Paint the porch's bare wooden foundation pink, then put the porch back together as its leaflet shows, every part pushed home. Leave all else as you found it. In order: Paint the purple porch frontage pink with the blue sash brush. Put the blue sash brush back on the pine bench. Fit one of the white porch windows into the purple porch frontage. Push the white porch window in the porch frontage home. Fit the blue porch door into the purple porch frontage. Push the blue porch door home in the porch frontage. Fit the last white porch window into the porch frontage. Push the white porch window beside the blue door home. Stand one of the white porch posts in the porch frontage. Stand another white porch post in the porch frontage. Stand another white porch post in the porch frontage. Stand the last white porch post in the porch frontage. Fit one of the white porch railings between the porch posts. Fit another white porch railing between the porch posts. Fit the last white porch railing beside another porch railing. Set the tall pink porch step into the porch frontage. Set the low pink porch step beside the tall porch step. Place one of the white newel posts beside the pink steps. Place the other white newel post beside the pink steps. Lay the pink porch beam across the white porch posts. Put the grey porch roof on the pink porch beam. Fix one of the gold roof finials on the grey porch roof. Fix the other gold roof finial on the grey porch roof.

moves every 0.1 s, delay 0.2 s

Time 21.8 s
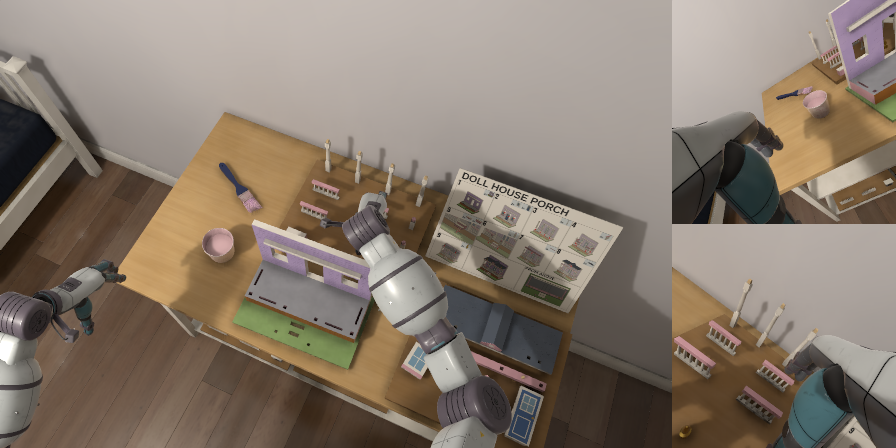C563 R518825412500600500532500595119t521486652i530630654m506630655e568789288 L356812353500600499467499405119t521513652i530370654m506370654e320798228

hold
R500493501501500500500e488508497 L500495501
R500481502e469515492 L500486501501500500500e497490501
R499476502501500499500e455513488 L500481501e496484500
R499485499e452511487 L499486499e496485499
R499505496499500500500e455518487 L499498498499500500500e497490498
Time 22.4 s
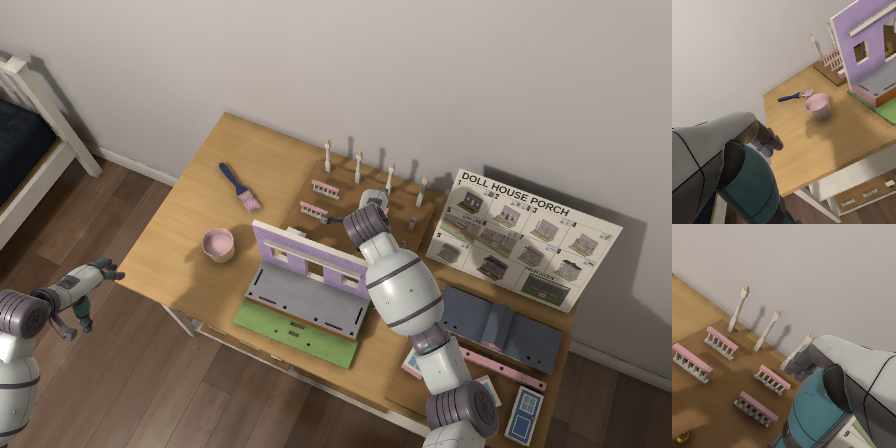C563 R518816413500600502532498595119t521486652i530630654m506630655e557793285 L356806354500600501468501405119t521513652i530370654m506370654e319795228

R500516496498500500500e469519491 L500504499
Re486511497 L501503500499500500500
hold
L500498500
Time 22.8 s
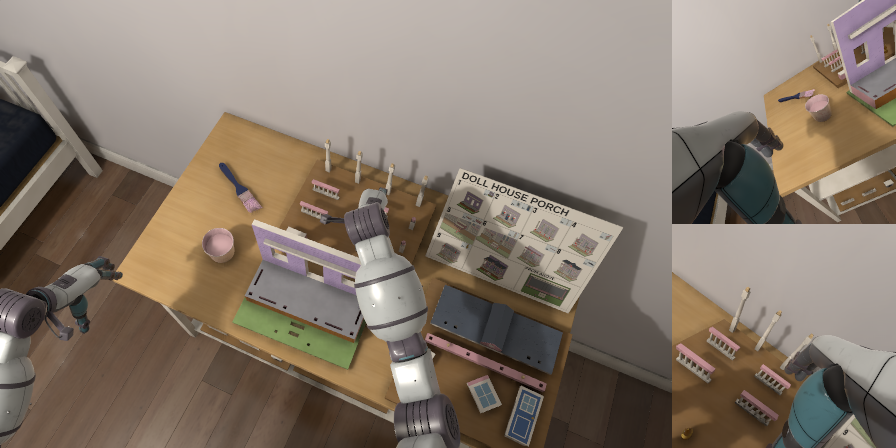C563 R518819412499600500532500595119t521486652i530630654m506630655e544799281 L356807353500600499468499405119t521513652i530370654m506370654e318792228

hold
R499494499
R500485500
R501473501
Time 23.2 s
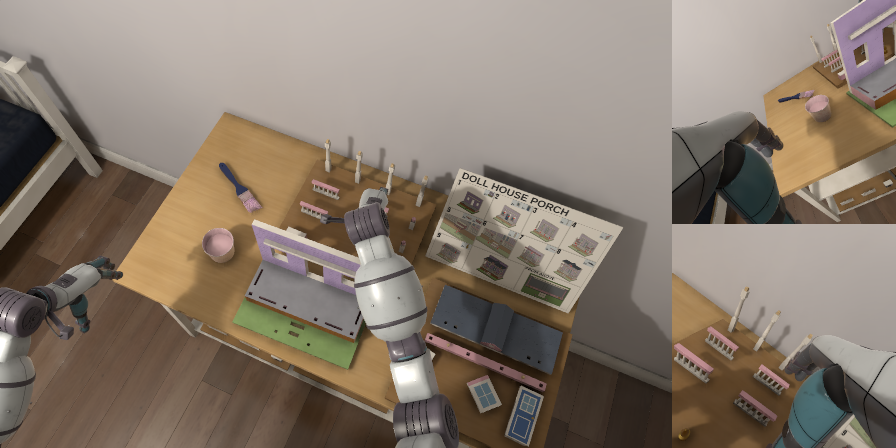C563 R518818411500600500532500595119t521486652i530630654m506630655e544799281 L355807353500600499467499405119t521513652i530370654m506370654e318792228

R501463501
R501454500e515477515
R502450500500500501500e520471516 L500500500
R503449500e518469517
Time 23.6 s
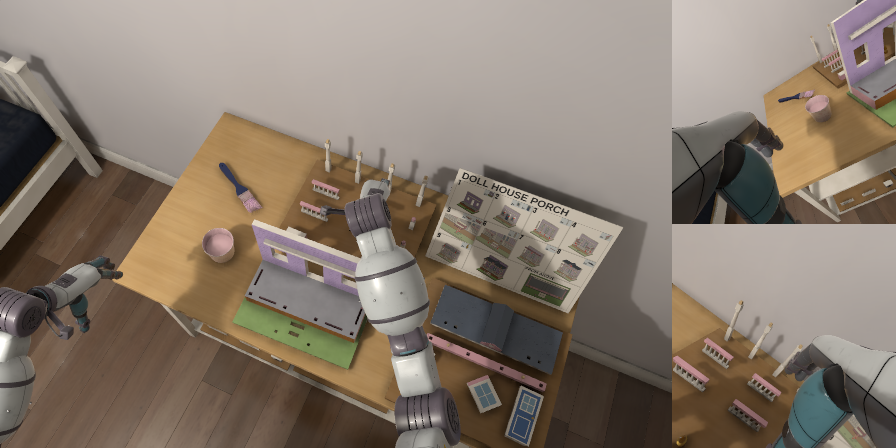C563 R518803412500600501532499595119t521486652i530630654m506630655e547793286 L355807353500600499467499405119t521513652i530370654m506370654e318792228

R500448500e518465518
R498452500499500500500e520462517
R499457501e522460515
R499467501e520465511
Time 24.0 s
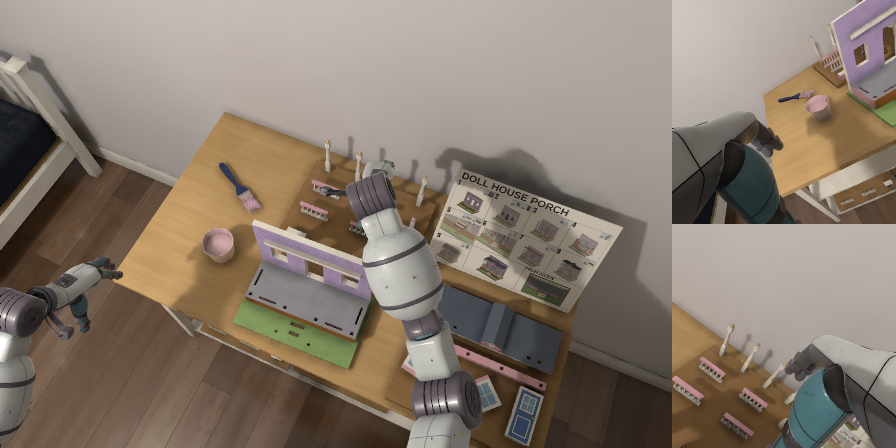C563 R518780411499600501532500595119t521486652i530630654m506630655e556778293 L356807353500600499467499405119t521513652i530370654m506370654e318792228

R500479500500500500500e513476507
R500488500
hold
hold
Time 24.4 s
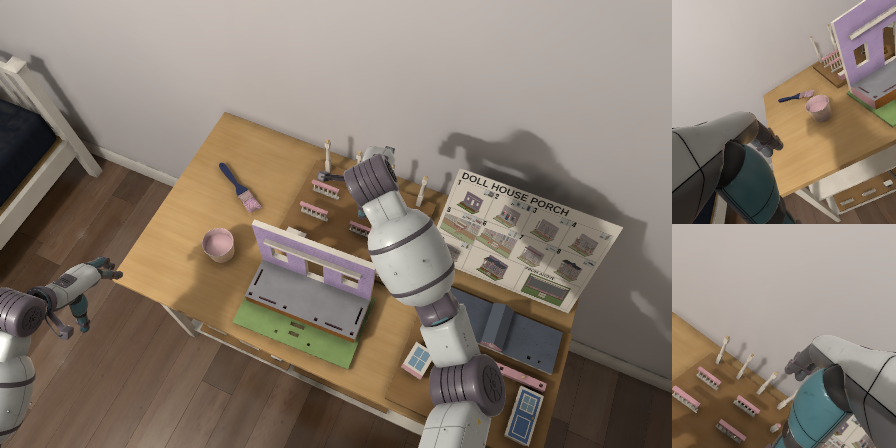C563 R518772411500600501532499595119t521486652i530630654m506630654e561768296 L356807353500600499467499405119t521513652i530370654m506370654e318792228

R500500500
hold
B502502500
B508508500
B515516500
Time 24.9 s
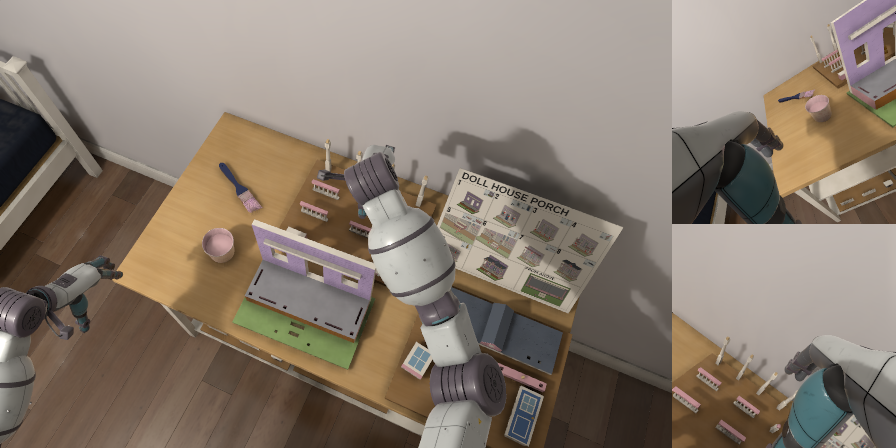C563 R518771412500600501532499595119t521486652i530630654m506630655e561768296 L355806353500600499467499405119t521513652i530370654m506370654e318792228

B521523500
B526528500
B530532500
B532533501
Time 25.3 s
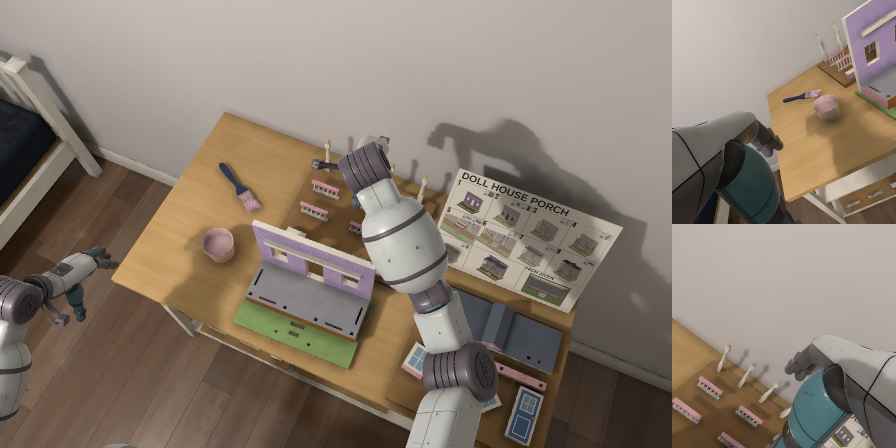C563 R511772425500600501532500595119t521486652i530630654m506630654e556768307 L349807366500600499468499405119t521513652i530370654m506370654e312792239

B531533501
B529531500
B526527500
B521522500
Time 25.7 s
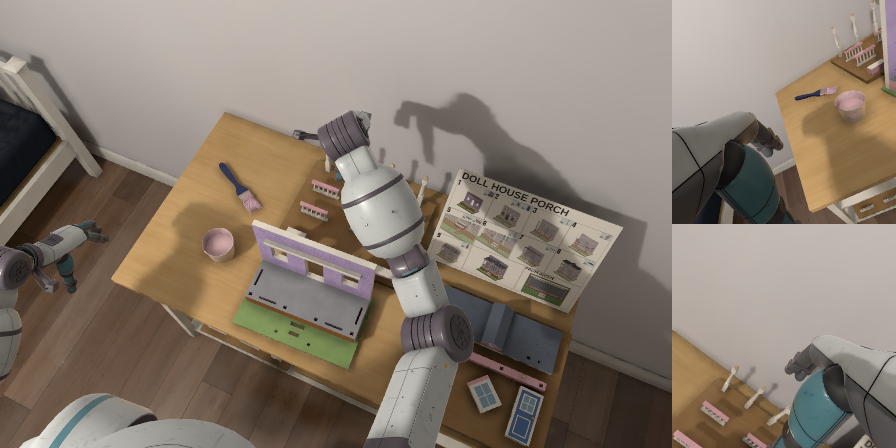C563 R503772440500600500532500595119t521486652i530630654m506630655e546768324 L341807381500600499468499405119t521513652i530370654m506370654e303792256

B515516500
B508509500
hold
hold
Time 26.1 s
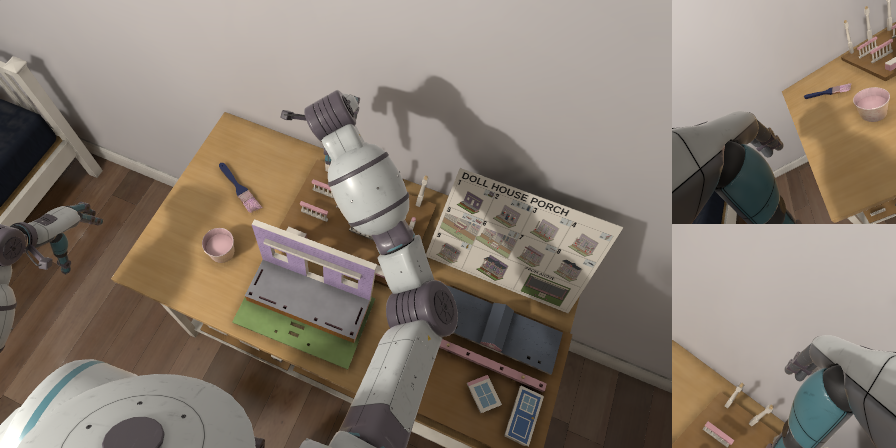C563 R498772450500600500532500595119t521486652i530630654m506630654e542768333 L335807391500600499468499405119t521513652i530370654m506370654e298792265

R501498497500500500500
hold
hold
hold
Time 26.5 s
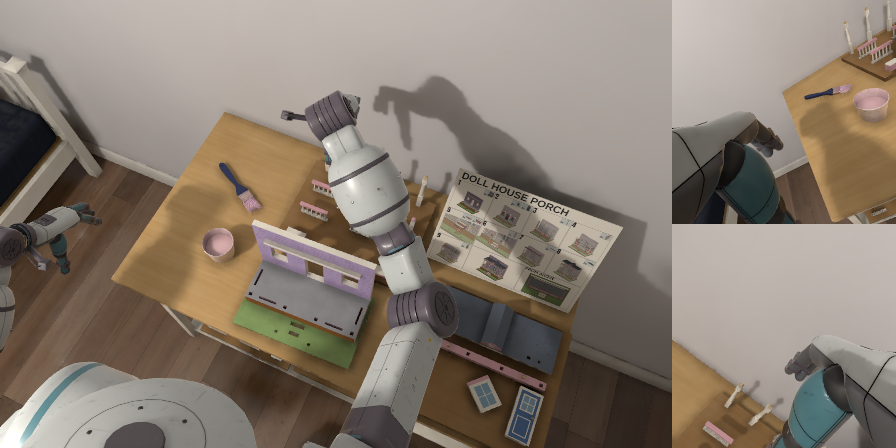C563 R498771448500600500532500595119t521486652i530630654m506630655e542768333 L336806389500600499468499405119t521513652i530370654m506370654e299792265

hold
hold
hold
hold
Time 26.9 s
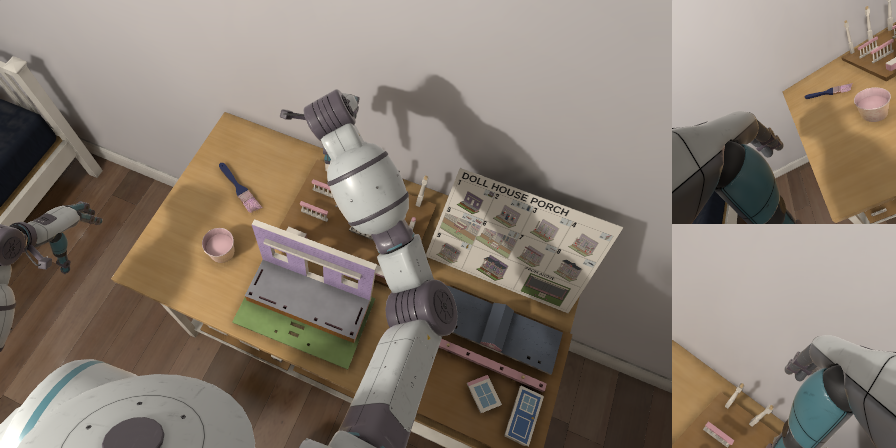C563 R498772449500600500532500595119t521486652i530630654m506630655e541768333 L336807390500600499468499405119t521513652i530370654m506370654e298792265

hold
Ri501500500
Ri502500500m502500500
Ri503500500m503500500
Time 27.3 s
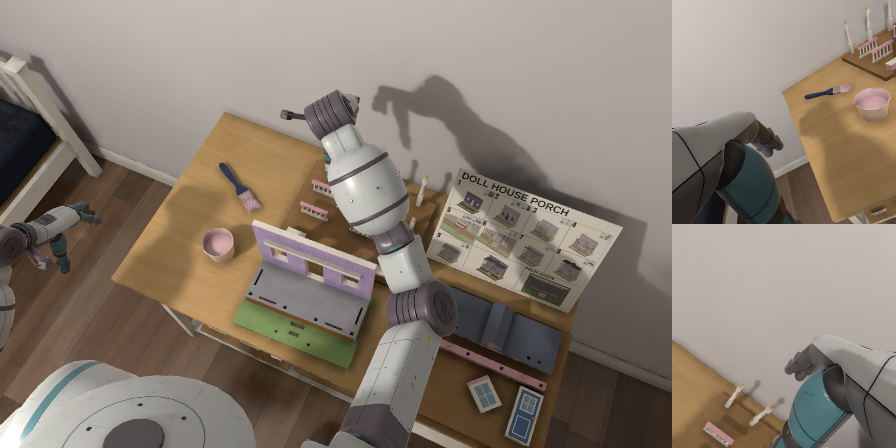C563 R498772449500600500532500595119t521486652i531629654m506630655e542768333 L336807390500600499468499405119t521513652i530370654m506370654e298792265

hold
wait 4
Lm500501500
Li497500500m500518500
Li494500500m500549485
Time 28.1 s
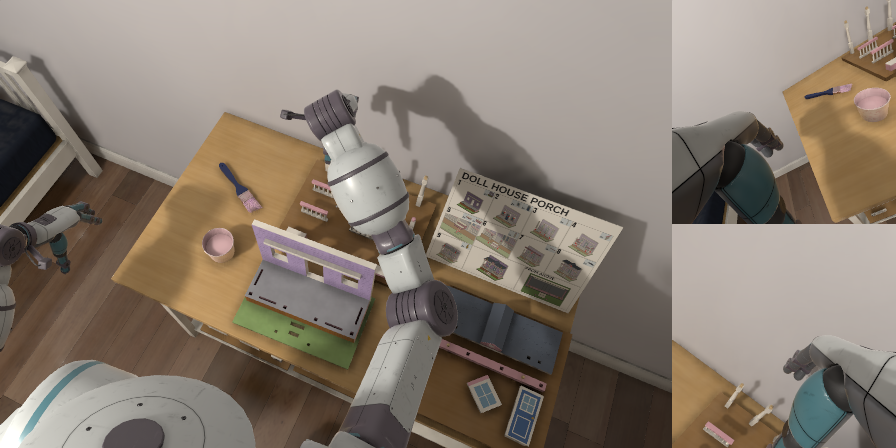C563 R498772449500600500532500595119t521486652i533629654m509630655e542768333 L336807390500600499468499405119t521514652i530370654m506370654e298792265

Li493500499m502565457
Lm503551443
Lm503523458
Li499500500
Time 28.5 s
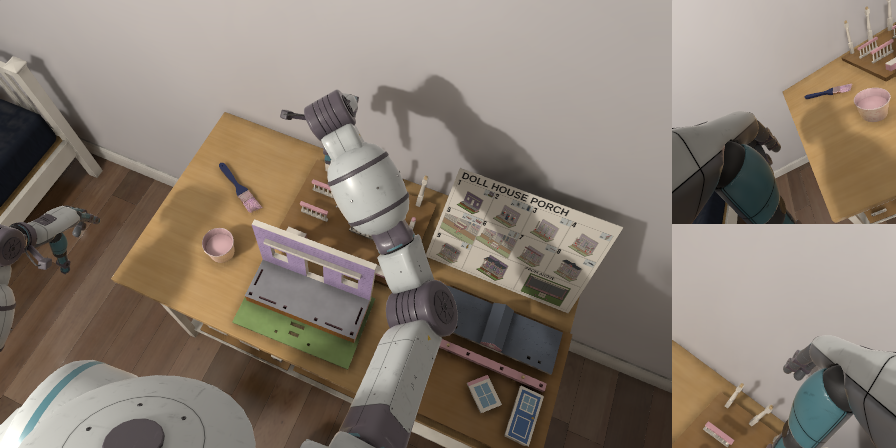C563 R498772449500600500532500595119t521486652i533629654m509630655e542768333 L336807390500600499468499405088t521514652i523371653m508440612e298792265

Lm500501495
hold
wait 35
R505497493500499501500t500501500i501496501m500499500e513496495 L507502504500502500500t500499500i500507502
R511493484500497502500t500504501i501493501m500495500e527493489 L515506508500504500500t500496501i500511502
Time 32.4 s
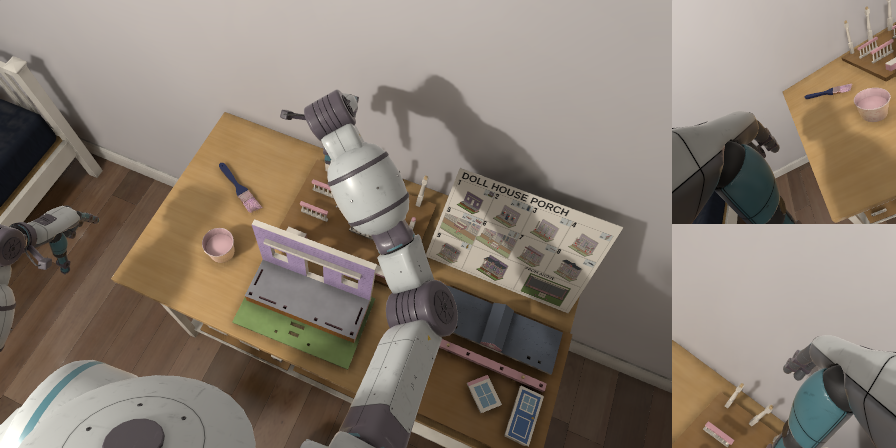C563 R498772449500600500532500595119t521486652i533629654m509630655e542768333 L336807390500600499468499405085t521514652i522371653m508446593e298792265

R521490472500497503500t500507501i500491501m500492500e535499481 L525512514500505500500t500493501i500513501
R528492461499496504500t500509501i500490500m500490500e536508474 L533518519500506499500t500491501i500511500
R532492455499496503500t500510501i500490500m500490500e537513468 L538521524501507499500t500490501i500510500
R532490454500496503500t500510500i500490500m500490500e537511466 L540521527501507499500t500489500i500510500
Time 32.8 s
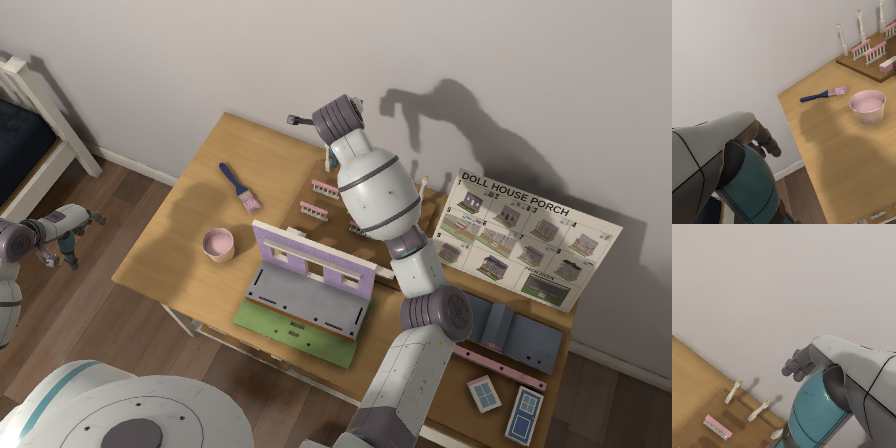C563 R505769437497600500528501596106t522494653i534618655m509622654e555768326 L346812395501600499461499408070t522506653i522386655m508446593e298792272

R531493453500497503500t500511500i500491500m500490500 L539522528501507499500t500489500i500510495
R532494452499497503500t500510500i500496500m500490500 L539522530501507499500t500489500i501510489
R532494451500496502500t500504500i500497500m500495500 L539521531501507499500t500491498i502509485e514508538
R532494451500496502500t500503500m500496500 L538519532501507499500t500491492i502508486e518510538
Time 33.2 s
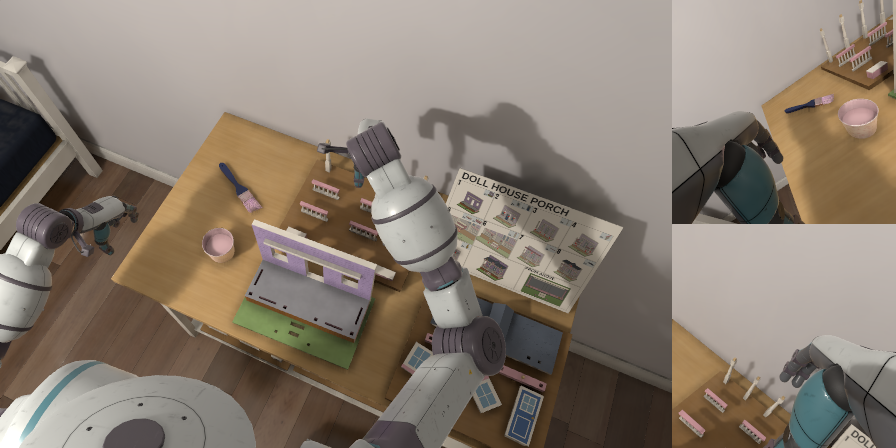C563 R518765418493600501523500597080t522507653i534607655m509609654e570773310 L362821407501600499451500413049t522493653i522401649m508446593e300793287

R532496451500497502500m500499500 L538519533501507499500t502490484i502508492e521511538
R532496452500497502500t500510500i500495500m500495500 L537518534502507499500t502490483i501509497e524511538
R532498451500496501500t500501500i500499500m501499500 L537518535501507499500t501491488i501506499e527513538
R532497451500496501500t500505500i500498500m500497500 L536516536501507499500t500491495i500505500e531513538
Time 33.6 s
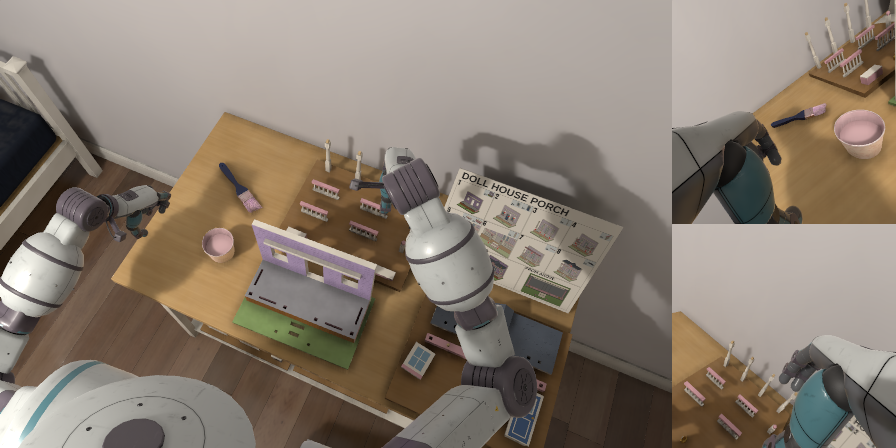C563 R532763397491600503518499598072t522512654i534604655m509605654e583776290 L379830421502600499442501418029t524478638i525412635m508446593e309797304

R532498451501496501500t500496500i500502500m500502500 L536516537502507500500t500491498i500503500
R531498451501496501500 L536515538502506500500t500502502i500502499m500500499
R531501450501497501500e519501438 L536516537501506499500t501496498i501508497m500500496
R530501451501497501500e515501436 L535515537502506499500t500500499i500500501m500500499
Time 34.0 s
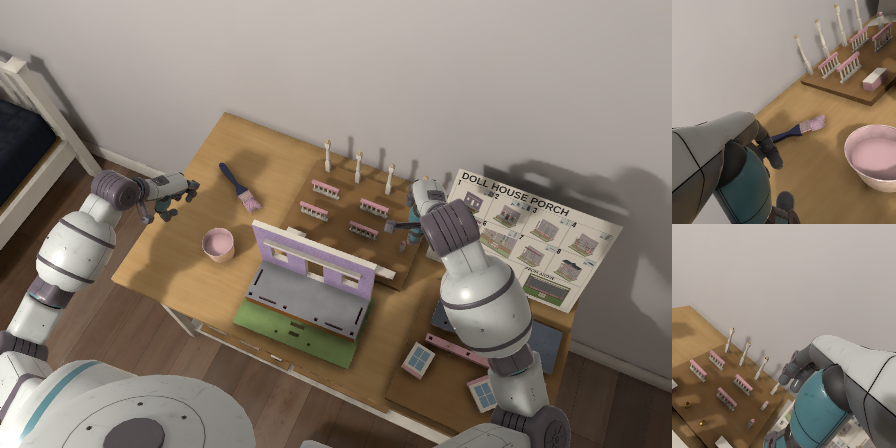C563 R543762379490599505513497599071t522513654i534604655m509604655e595775266 L392836435502600500435501424017t524469633i526417635m508446593e323801321

R529502453501497501500e513495434 L533515535502505500500t500497499i500499501m500500501
R527502455502497500500e512489433 L531515533502505500500t500498500i500496501
R525503457502497500500e506492438 L528515530502504500500i500498500
R523503460501497500500e494510453 L525515526501504500500t500499500
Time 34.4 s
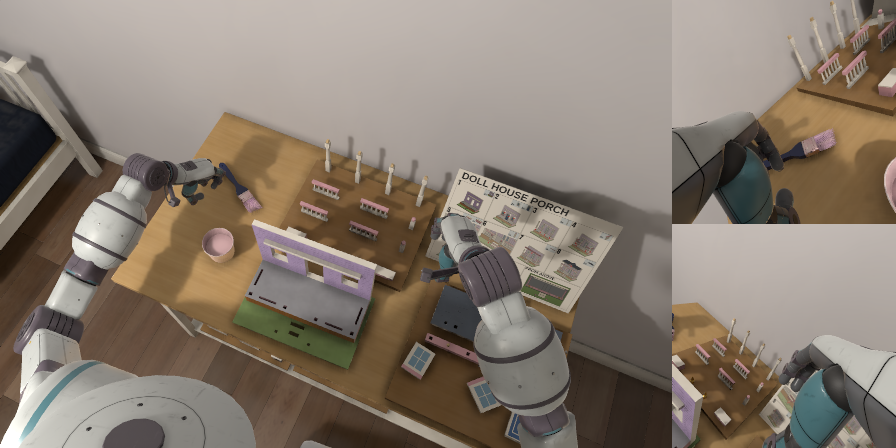C563 R556762359489599507509494599074t522511654i534605655m509605654e600773238 L407842451503600500429502430015t524468633i526418635m508446592e339803335

R523501461501497500500e480531468 L522511523502504500500
R524504459501497499500e474539470 L517512518502503501500
R526506455502497499500e474532463 L511511512501503501500
R528506451502497499500e474526459 L506505505501502500500
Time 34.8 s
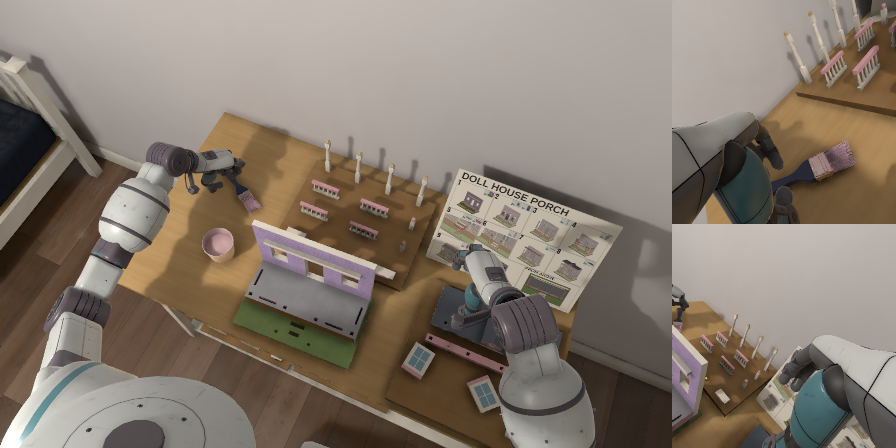C563 R567764339489599511504489599074t522511654i534605655m509605654e593784220 L418849462503600501424503435015t524467633i526417635m508446593e350802344

R528505449502497498500e472524462 L502500501
R528506449502497498500
R528508450502496498500
R528509451501496498500
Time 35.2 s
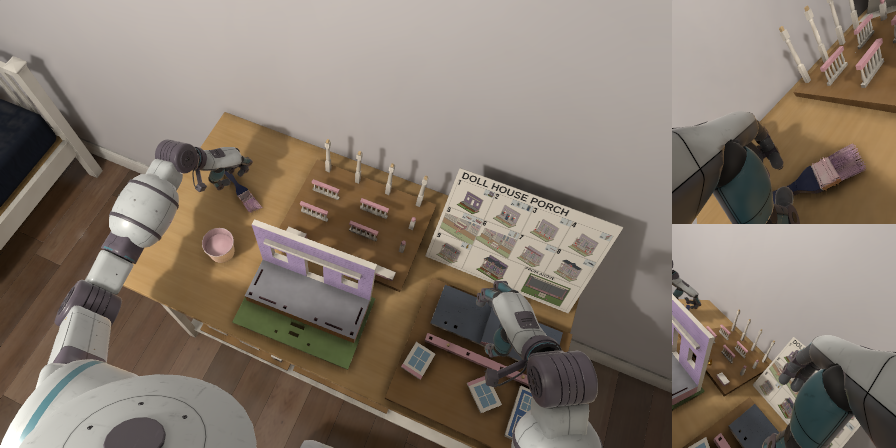C563 R578766321491598515500485599074t522511654i534605655m509605654e580796204 L420850464503600502423504436015t524467633i526417635m508446593e353802345

R528508451501497498500
R528509450502497498500 L500500500
R528510450502497498500e473515483
R526510452502496498500e476511482
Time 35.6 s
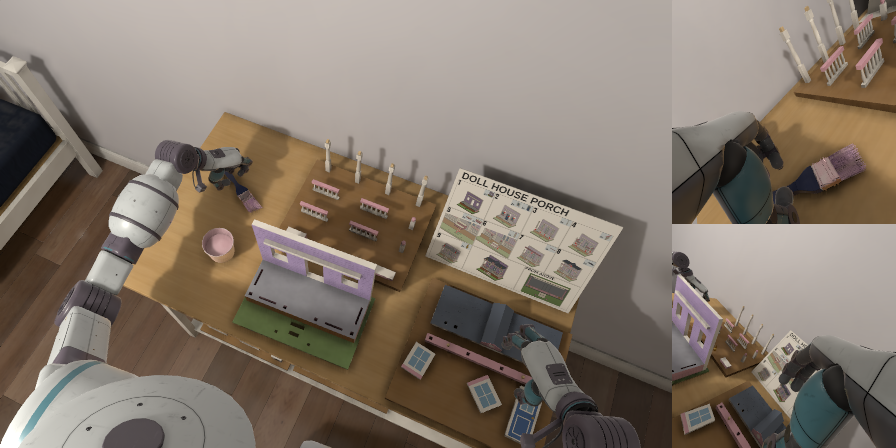C563 R590769300493598519494480598074t522511654i534605655m509605654e567804193 L420850464503600502423504436015t524467633i526417635m508446593e353802345

R523510456503496497500e481498469
R518509467502497497500e485495470
R511507478502498498500e489499485
R506503490
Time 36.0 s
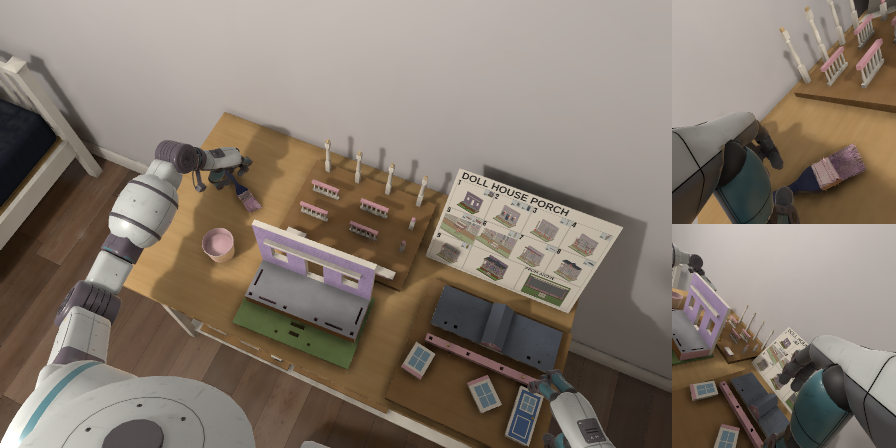C563 R600773280495597525488475596074t522511654i534605655m509605654e557806182 L420851464503600502423504436015t524467633i526417635m508446593e353803345

hold
hold
hold
L501507500
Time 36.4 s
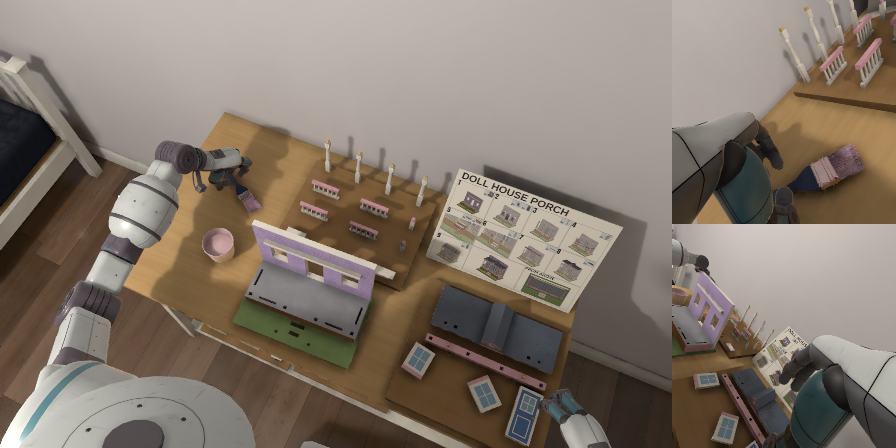C563 R602774277496596526487474596074t522511654i534605655m509605654e556806181 L420851464503600502423504436015t524467633i526417635m508446593e353802345

L502515500500501500500
R500500500500499500500 L502520500
L502519500
L501516500
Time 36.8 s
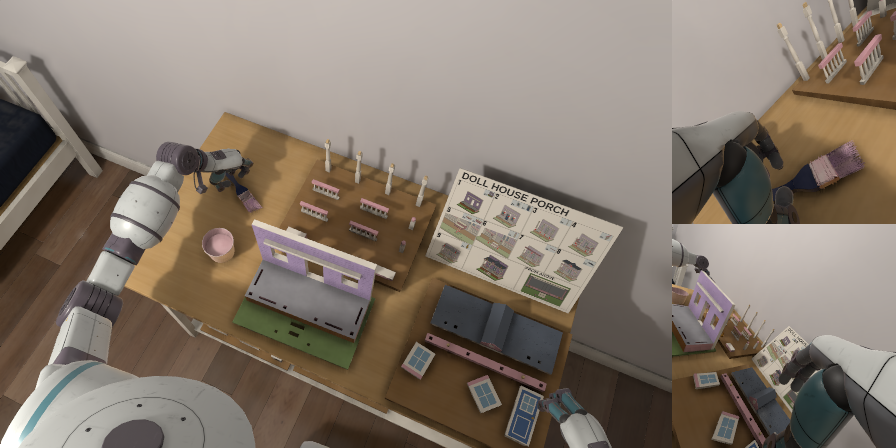C563 R602774276496596526487474596074t522511654i534605655m509605654e556806181 L420855463503600502423504437015t524467633i526417635m508446593e354803345

L501512500
L500506500
hold
hold
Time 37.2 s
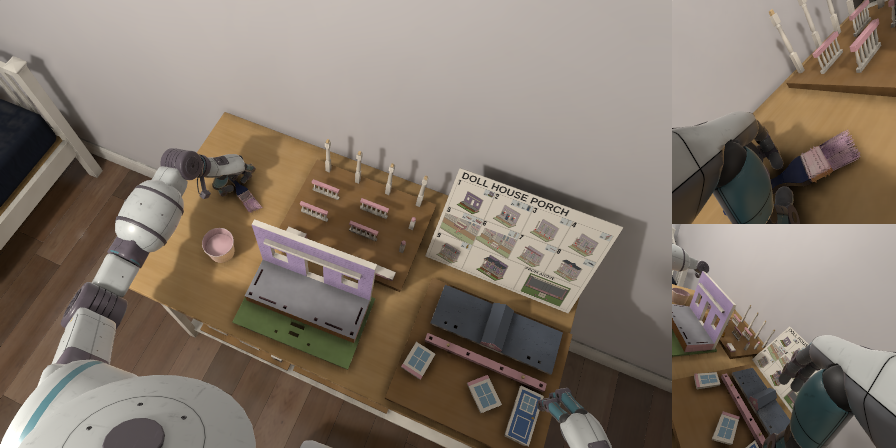C563 R602774276496596526486474595074t522511654i534605655m509605654e556806181 L421861464503600502423504437015t524467633i526417635m508446593e356805344

Lt500499500i500502500
Lt500495500i500505500
hold
Li501505500
Li501505500
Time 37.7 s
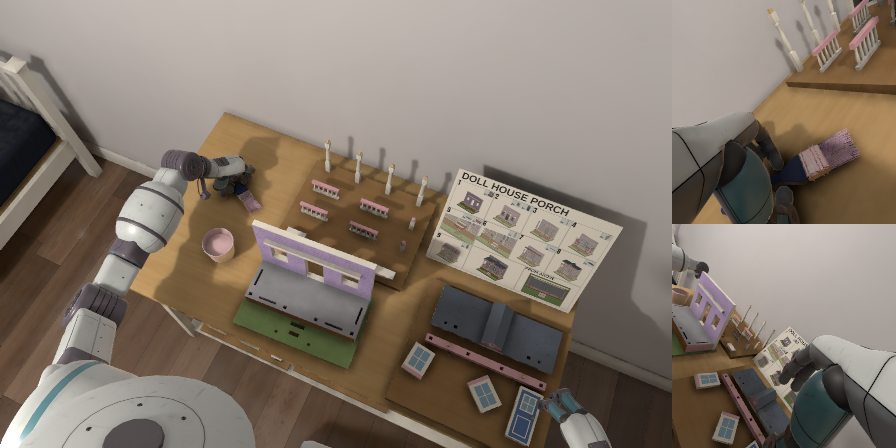C563 R602774276496596526486474595074t522511654i534605655m509605654e556806181 L421861464503600502423504437009t524463633i526421635m508446593e356805344

Lt500499500i501505500
Lt500498500i500505500
Lt500500499i500501499
Lt500497498i500504498m500500497
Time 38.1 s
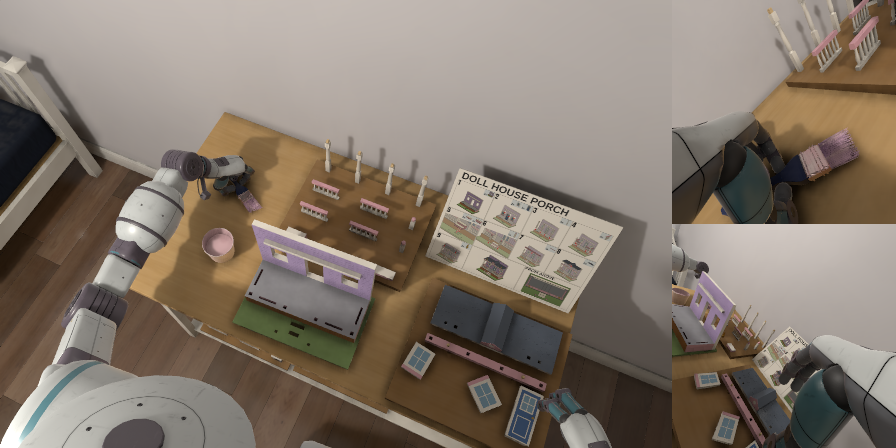C563 R602774276496596526486474595074t522511654i534605655m509605654e556806181 L421861464503600502423504437005t524461633i527426636m508446593e356805344

Lt501493497i502507496m500501496
L500499500t501492497i502508496m500500496
L500495500t501490497i502509496m500500496
L500490500i501509496m500500496
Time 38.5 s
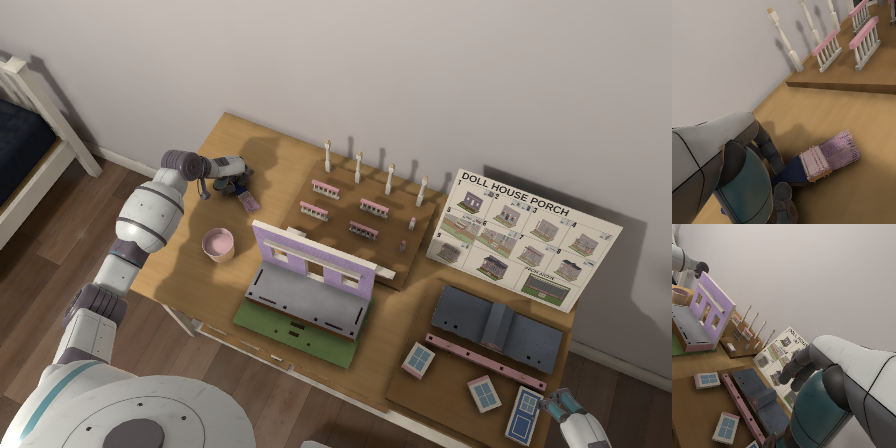C563 R602774276496596526486474595074t522511654i534605655m509605654e556806181 L421861464503600502423504437003t525460632i528427635m509446589e356805344

L500484500m500500496
L500480500m500500496
L500478500m500500496
L500481500
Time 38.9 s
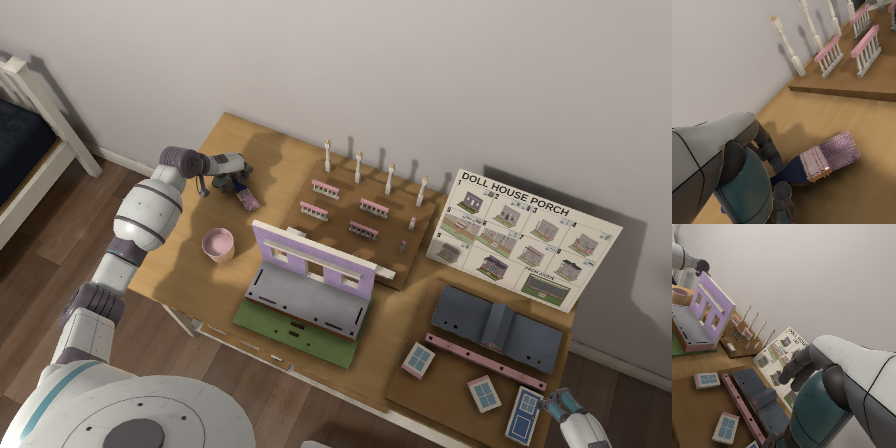C563 R602774276496596526486474595074t522511654i534605655m509605654e556806181 L421855463503600502423504437003t524460633i527427635m509446584e354803345

L500489501m500499497
hold
L500500500
hold
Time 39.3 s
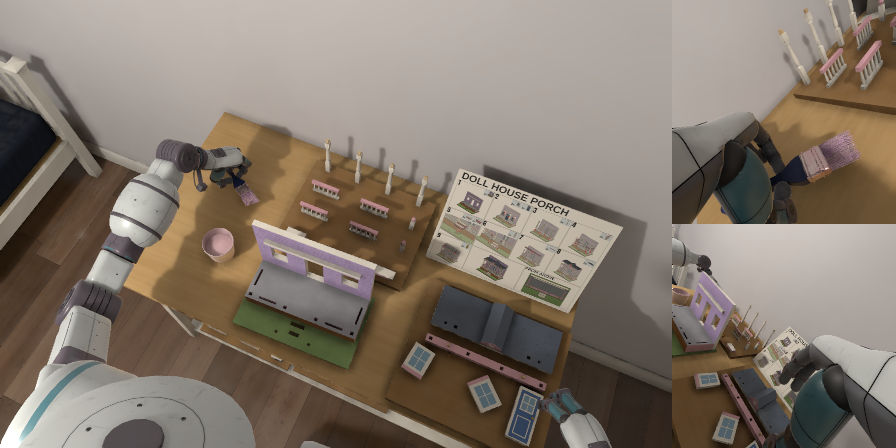C563 R602774276496596526486474595074t522511654i534605655m509605654e556806181 L420850464503600502423504437003t524460633i527427635m509445580e353802345

R500500500 L500498500
L500496498501500502500
L500492496503499505500
L500483490506497508500
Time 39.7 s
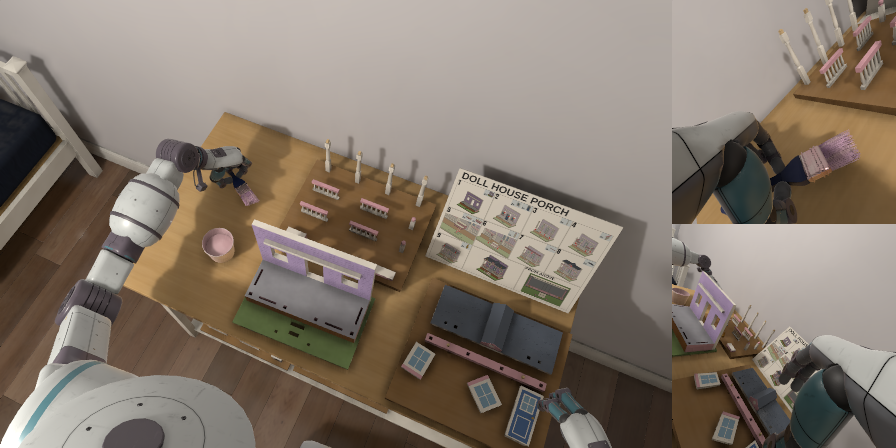C563 R602774276496596526486474595074t522511654i534605655m509605654e556806181 L420849463501600503423503437003t524460633i527427635m509445579e352802345

L499474484508496511500
L498468478509495513500
L496466476509495514500
L495467476509495514500
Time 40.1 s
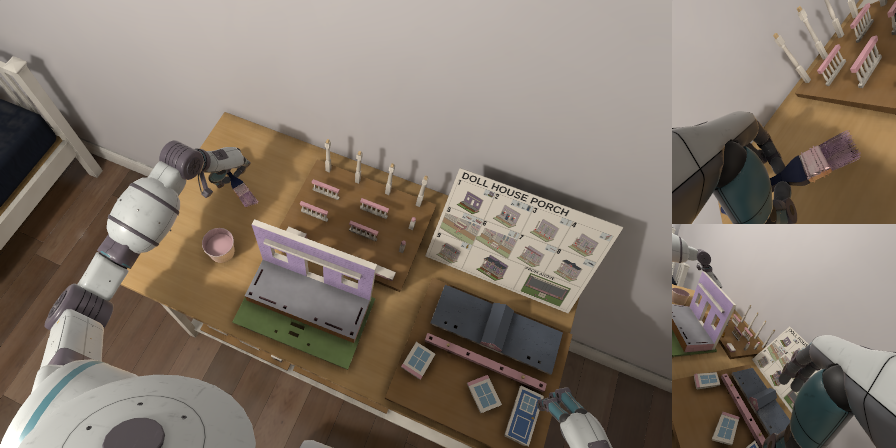C563 R602774276496596526486474595074t522511654i534605655m509605654e556806181 L419839458486598513426499433003t524460633i527427635m509445579e346802341

L494469477508495515500
L492473476508495515500
L490476476508495515500
L489480473508495516500
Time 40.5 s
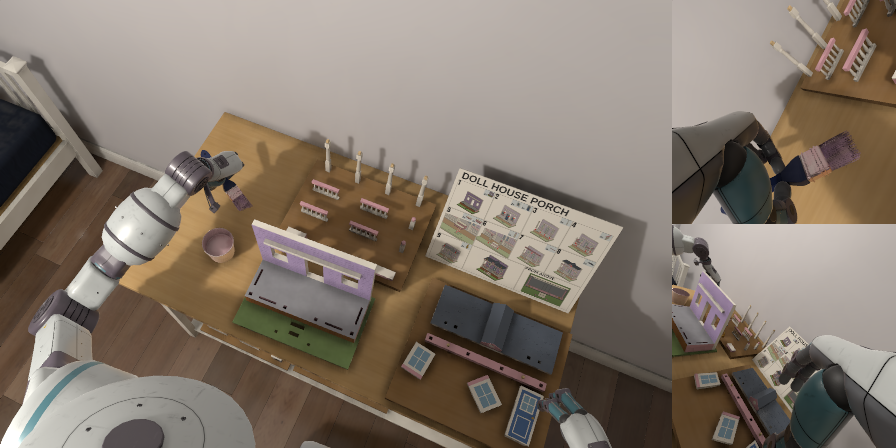C563 R602774276496596526486474595074t522511654i534605655m509605654e556806181 L414824447463589526433494426003t524460633i527427635m509445579e339801338

L487483471508495516500
L485487467508495516500
L484489464508495516500
L484493463507495515500
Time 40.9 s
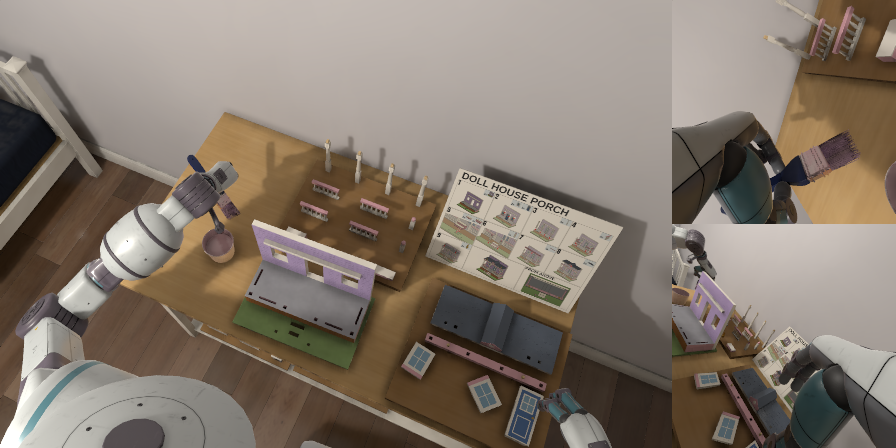C563 R602774276496596526486474595074t522511654i534605655m509605654e556806181 L408816434442575534440490420003t524460633i527427635m509445579e333800334

L487497465506495514500
L491501475504496511500
L496502487503497507500
L498502496501498504500
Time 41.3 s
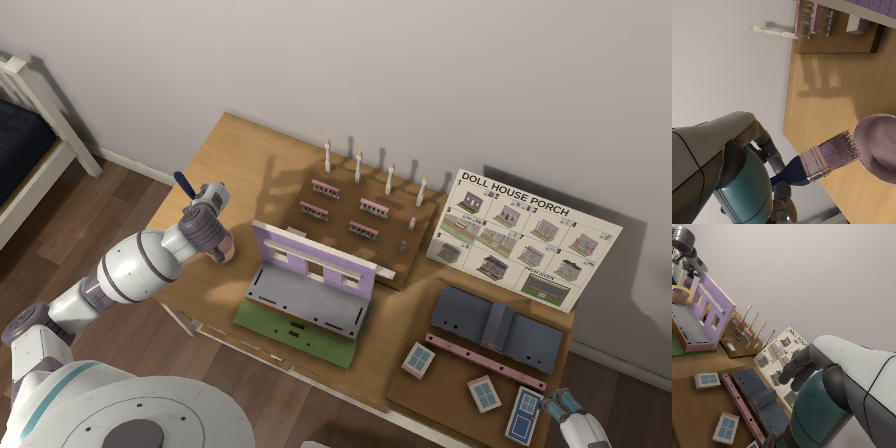C563 R602774276496596526486474595074t522511654i534605655m509605654e556806181 L402814422430562536446488417003t524460633i527427635m509445579e328800329

L500502499
hold
hold
hold
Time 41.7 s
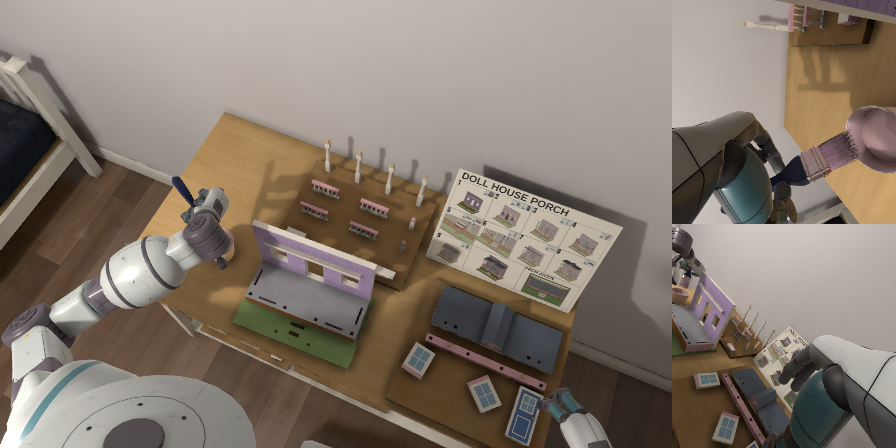C563 R602774276496596526486474595074t522511654i534605655m509605654e556806181 L402814421427559536448487415003t524460633i527427635m509445579e329800329

Le494489508
Le488478515
Le486472518
Le487472518
Le488472517
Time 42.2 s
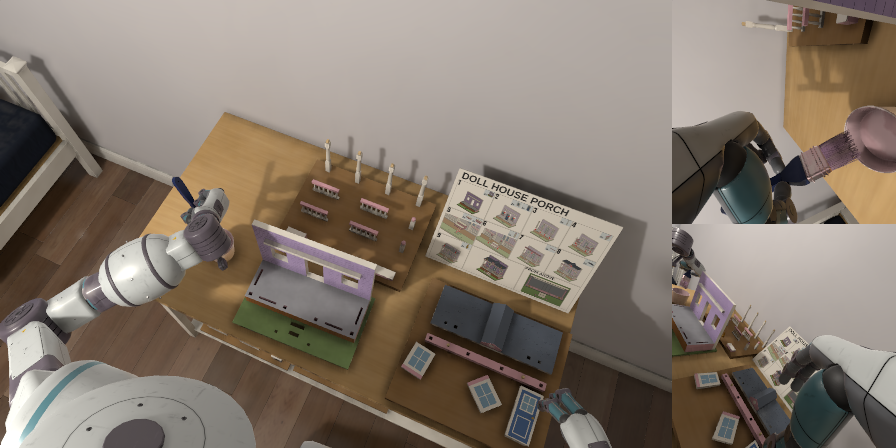C563 R602774276496596526486474595074t522511654i534605655m509605654e556806181 L402814421427558536448487415003t524460633i527427635m509445579e325793334

Le490473516
Le492473515
Le493474515
Le494475514
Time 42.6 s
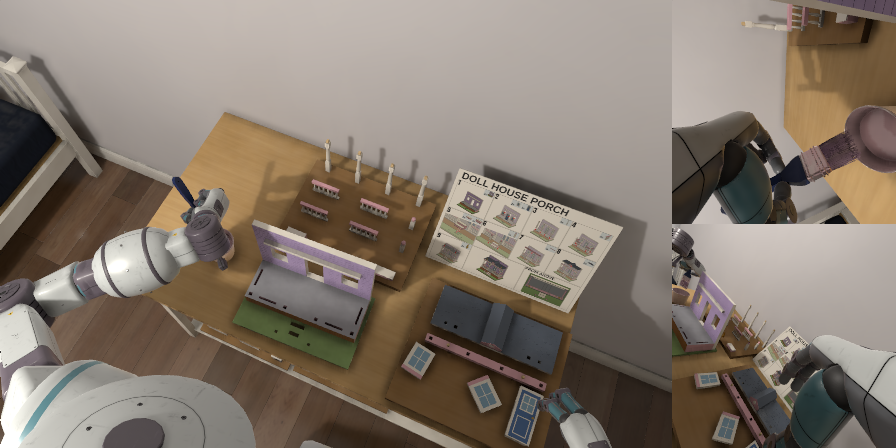C563 R602774276496596526486474595074t522511654i534605655m509605654e556806181 L402814421427558536448487415003t524460633i527427635m509445579e321781341

Le495476513
L499499500e496475513
Le497476513
Le498477512
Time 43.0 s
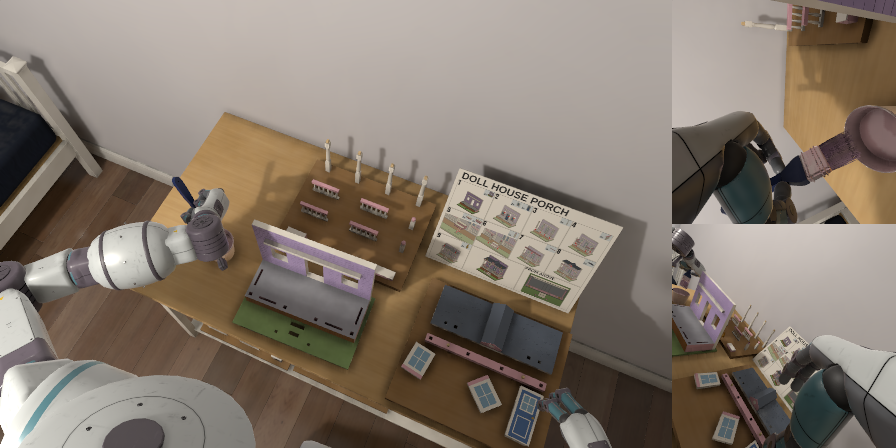C563 R602774276496596526486474595074t522511654i534605655m509605654e556806181 L402814421427558536448487416003t524460633i527427635m509445579e318771347

Le499477512
Le499477511
L500501500499499500500e500478511
Le501478511
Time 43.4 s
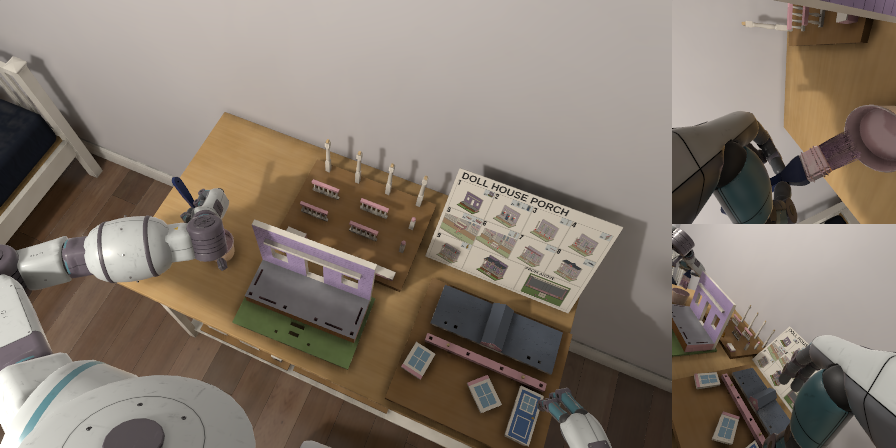C563 R602774276496596526486474595074t522511654i534605655m509605654e556806181 L402814421427558536448487416003t524460633i527427635m509445579e318761352

L500500500e501479510
Le500479510
Le501479509
Le502479509
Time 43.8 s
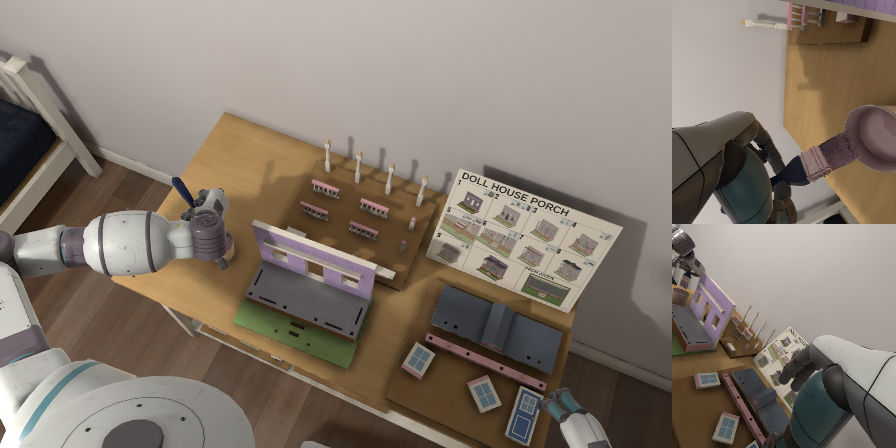C563 R602774276496596526486474595074t522511654i534605655m509605654e556806181 L402815421427558536449487415003t524460633i527427635m509445579e318752357

Le502478509
Le503479509
Le503479509
Le504478509
